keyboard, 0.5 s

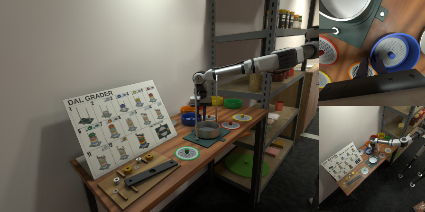R 197 379 917, 0 100 -1, -99 0 13, 22. Base. Camera 407, -3 30 95, 100 9 0

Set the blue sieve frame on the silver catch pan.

> f2 w1 x22
